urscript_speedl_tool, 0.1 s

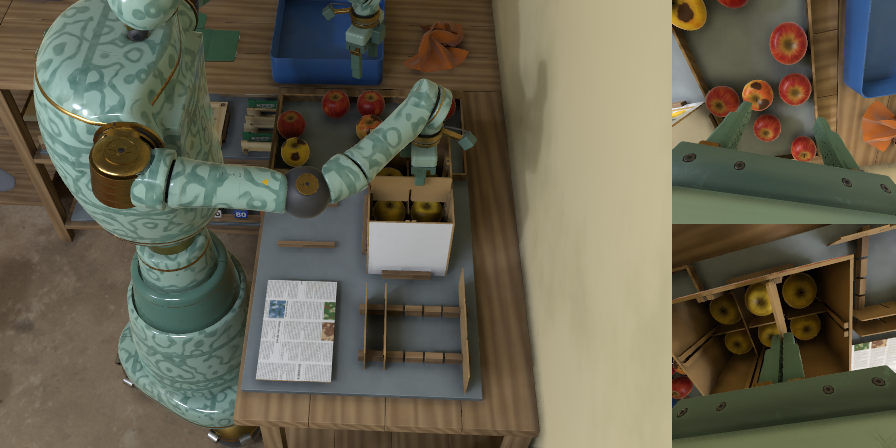R 148 1221 1072, -1 100 0, -4 0 -100, 2. L 44 1249 1466, 1 100 -1, 44 1 90, 76. Base. Camera 1454, -2 79 62, 100 2 0

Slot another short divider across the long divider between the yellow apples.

speedl(in_tool([-0.001, 0.001, 0.154, 0.00, 0.00, 0.00]), a=5) # right
rq_move(255) # right
speedl(in_tool([0.000, 0.000, 0.000, 0.00, 0.00, 0.00]), a=5) # left
rq_move(79) # left
set_base([0.000, 0.000, 0.00])
